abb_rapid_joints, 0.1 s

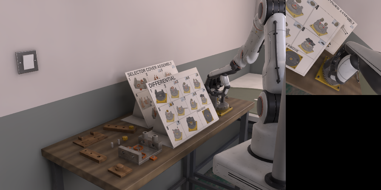R joints 43 19 108 43 49 -109, 573 -289 960, 8 2 -100, 97 24 8, 4, tips 26 48 154, 25 84 157, 9 63 99, -14 58 88, -31 58 79. Torso joints 515. Base. Camera -458 970 1457, 77 -57 -29, -60 -80 -2
MoveAbsJ [43.2,19.4,107.8,43.1,49.1,-109.5], vmax, fine, tool0;
g_MoveTo 3.9;
Set_thumb [25.6,48.3,153.9];
Set_index [25.4,84.3,156.6];
Set_middle [9.1,62.7,99.1];
Set_ring [-13.7,57.9,88.5];
Set_little [-30.6,58.4,79.4];
Set_torso [515.4];
Set_base [0.0,0.0,0.0];

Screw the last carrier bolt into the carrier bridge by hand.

g_MoveTo 2.8;
Set_thumb [14.6,50.3,153.9];
Set_index [35.4,83.4,156.6];
Set_middle [9.0,62.7,99.2];
Set_ring [-13.8,57.9,87.7];
Set_little [-30.3,58.4,79.5];
Set_base [0.1,0.0,0.0];
